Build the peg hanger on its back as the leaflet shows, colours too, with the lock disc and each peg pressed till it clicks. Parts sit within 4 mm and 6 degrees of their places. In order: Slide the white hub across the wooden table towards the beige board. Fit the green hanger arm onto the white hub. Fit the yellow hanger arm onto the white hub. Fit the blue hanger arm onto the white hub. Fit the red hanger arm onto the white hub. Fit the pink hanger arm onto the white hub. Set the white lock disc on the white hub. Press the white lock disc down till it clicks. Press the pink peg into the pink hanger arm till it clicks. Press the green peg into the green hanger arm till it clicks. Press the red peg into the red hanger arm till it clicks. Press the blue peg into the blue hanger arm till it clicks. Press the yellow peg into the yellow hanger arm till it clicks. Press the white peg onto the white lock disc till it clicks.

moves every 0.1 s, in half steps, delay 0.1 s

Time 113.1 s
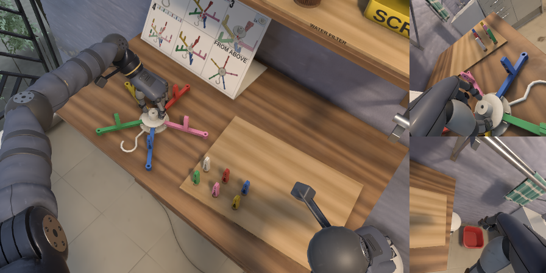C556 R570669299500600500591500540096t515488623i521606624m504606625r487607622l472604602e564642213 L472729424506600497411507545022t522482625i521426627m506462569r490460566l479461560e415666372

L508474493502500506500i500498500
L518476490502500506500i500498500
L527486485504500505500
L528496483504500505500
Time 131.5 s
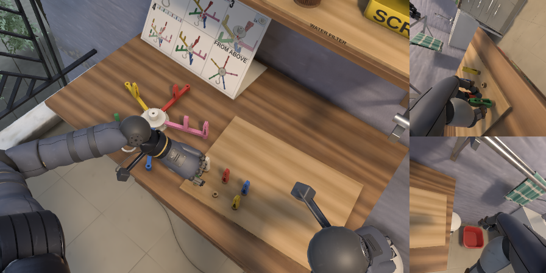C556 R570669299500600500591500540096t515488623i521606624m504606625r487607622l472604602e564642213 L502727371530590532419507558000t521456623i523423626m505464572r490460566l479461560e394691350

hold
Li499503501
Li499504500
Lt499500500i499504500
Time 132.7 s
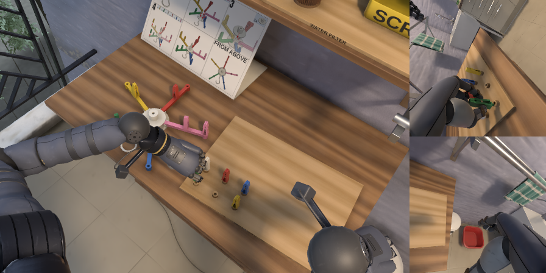C556 R570669300500600500591500540096t515488623i521606624m504606625r487607622l472604602e564642213 L502722371531590532419507558000t521456622i523428628m505464572r490460566l479461560e394690351

L409456545500476500500
L402458549500468500500
L401460551500462500500
L403464551500460500500
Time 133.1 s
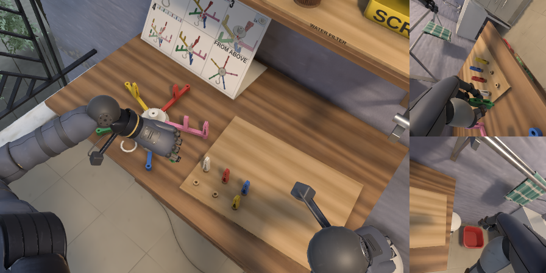C556 R570669299500600500591500541096t515488623i521606624m504606625r487607622l472604602e564642213 L484712380526590536410508544000t522456622i523428628m505464572r490460566l479461560e385692341

L403476551498458501500
L403490551498456501500
L401508551500456500500e475508447
L401522551500458500500
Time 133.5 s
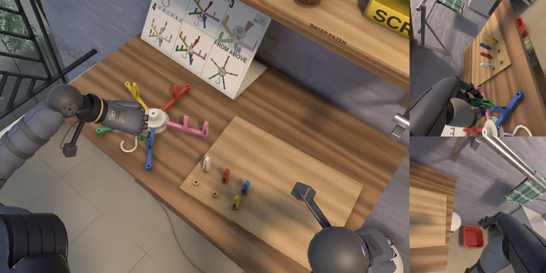C556 R570669299500600500591500540096t515488623i521606624m504606625r487607622l472604602e564642213 L463706391514590542402509515000t522455622i523428628m505464572r490460566l479461560e379694329

L401530551500460500500
L403534553500464500500
L410542548501470502500
L421546541502476501500
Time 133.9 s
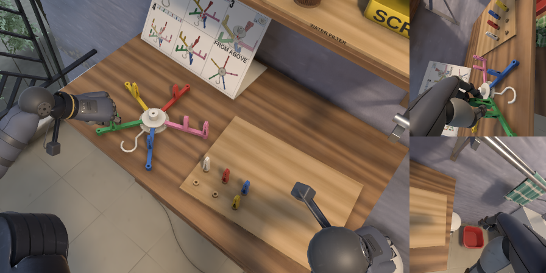C556 R570669299500600500591500540096t515488623i521606624m504606625r487607622l472604602e563642213 L441712403502590544401509486000t522455622i523428628m505464572r490460566l479461560e376697319

L446546527502486501500
L473542515500494500500
L491526505
hold
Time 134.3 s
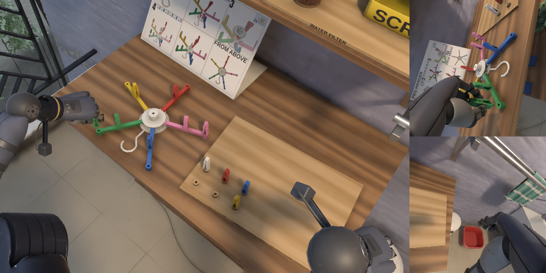C556 R570669299500600500591500540096t515488623i521606624m504606625r487607622l472604602e563642213 L429722409497590544404509474000t522455622i523428628m505464572r490460566l479461560e376699315

hold
hold
hold
L502506499503500495500
L502512499504500493500
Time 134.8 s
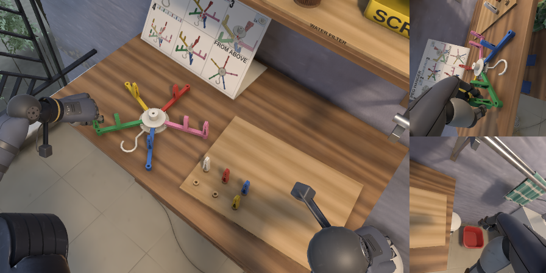C556 R570669299500600500591500540096t515488623i521606624m504606625r487607622l472604602e563642213 L429723409497590544404509474000t522455622i523428628m505464572r490460566l479461560e377700314

L502510499
L500506500501500498500
L500506500
L500506500
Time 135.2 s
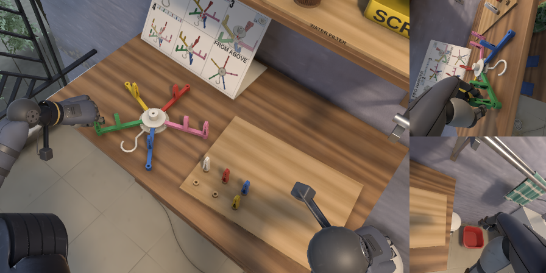C556 R570669299500600500591500540096t515488623i521606624m504606625r487607622l472604602e563642213 L429725409500589546404513475000t522455622i523428628m505464572r490460566l479461560e377702312

hold
hold
hold
L500502500497504505500
L501502502496510507500
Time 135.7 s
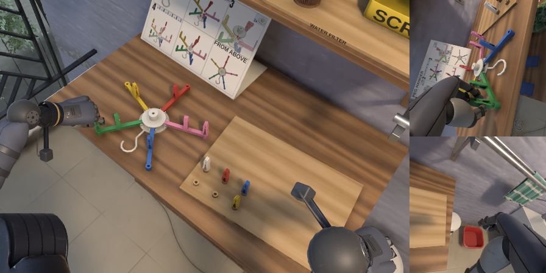C556 R570669299500600500591500540096t515488623i521606624m504606625r487607622l472604602e563642213 L429726409500589546404513475000t521455622i523428628m505464572r490460566l479461560e377702313

L501504502
L501508502
L498510501501500502500
L498512501t499501501
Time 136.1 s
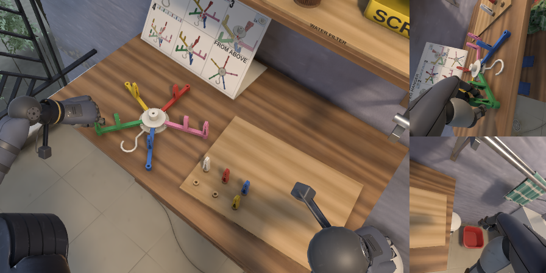C556 R570669299500600500591500540096t515488623i521606624m504606625r487607622l472604602e563642213 L429726410499590544403510479000t521455622i523428628m505464572r490460566l479461560e377700315

hold
Lt499502501
Lt500500501
Lt501499500
Lt501497499i500503500
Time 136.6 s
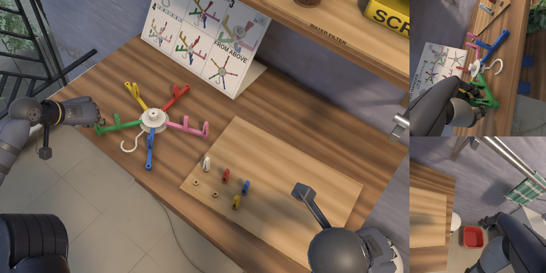C556 R570669299500600500591500540096t515488623i521606624m504606625r487607622l472604602e564642213 L429726410499589545403510479000t521457624i523428628m505464571r490460566l479461560e377701314

L496512501
L496516501
L496520499
L496522499t499499499
